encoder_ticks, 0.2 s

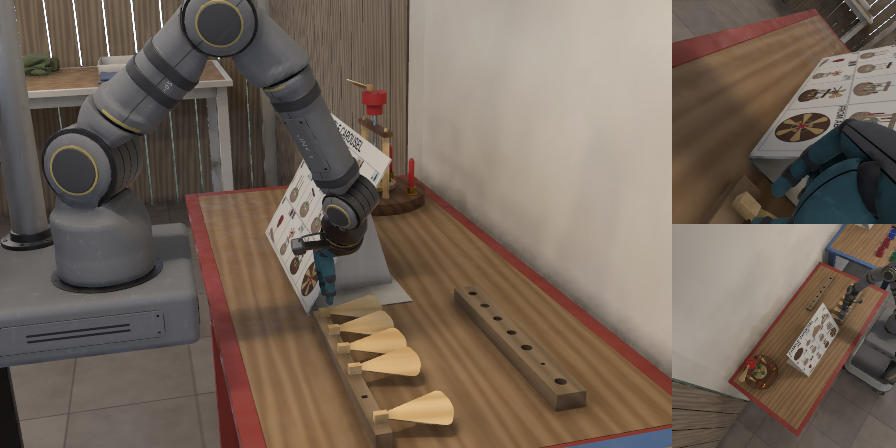R joints 24 38 19 119 42 39 -136, 384 73 71, 0 0 -100, -2 100 0, 11, tips 12 23 105, 13 55 105, 6 37 62. Torso joints 594. Base. Camera 152 -1037 594, 21 92 -34, 97 -23 -2
2320,2479,2269,3406,2527,2491,506,11,12,23,105,13,55,105,6,37,62,594,0,0,2048

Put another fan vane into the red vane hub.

2314,2521,2275,3394,2536,2459,492,6,13,27,104,14,51,104,6,37,62,594,0,0,2048
